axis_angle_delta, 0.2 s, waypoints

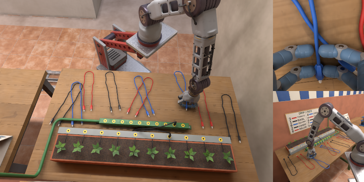R 748 -174 -4, 2 -1 -100, 84 54 1, 6, tips 18 -14 129, 18 8 127, -18 14 128, -18 -13 129. Base. Camera 810 -716 939, -33 36 -87, 72 69 1

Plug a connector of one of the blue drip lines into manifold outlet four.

position: -0.1 0.0 0.1; rotation: 0.08 0.99 0.14 0.2; gripper: 0.3; thumb: 0.0 0.2 0.0; index: 0.0 -0.1 0.1; middle: 0.0 -0.5 -0.1; ring: 0.0 0.4 -0.1
base: 0.0 0.0 0.0
